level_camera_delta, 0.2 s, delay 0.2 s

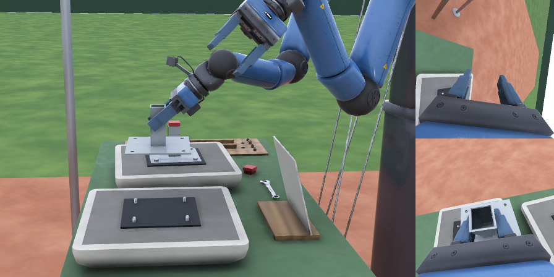R -130 314 1389, -76 65 -5, -7 -1 100, 42. L 39 115 1072, -64 64 -43, -71 -71 -1, 60. Base. Camera 587, 0 25 97, 100 -1 0

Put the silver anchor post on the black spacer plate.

R502496503500500500490 L501498503500500500500 B513564511
